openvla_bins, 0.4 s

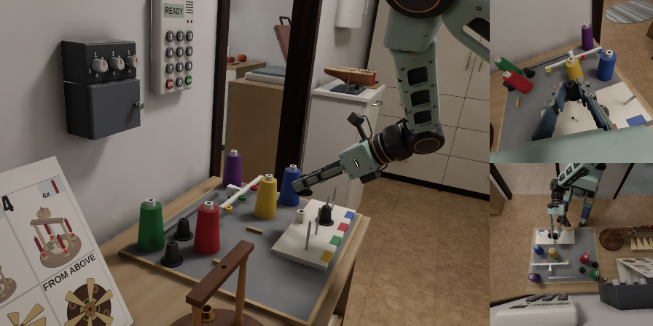R 141 43 934, -71 37 60, 54 -26 80, 28. Base. Camera 499, 8 -93 -35

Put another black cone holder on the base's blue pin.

181 109 172 127 149 135 33 128 128 128
